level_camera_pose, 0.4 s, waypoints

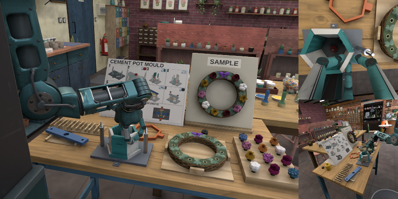R -45 432 693, 13 97 21, 75 4 -66, 11, tips 0 -17 152, 10 6 151, -11 6 150. Base. Camera 520, 1 37 93, 100 -4 0
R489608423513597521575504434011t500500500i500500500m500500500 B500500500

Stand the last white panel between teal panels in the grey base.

R489609423513597520575503434015t500498500i502501500m498501500
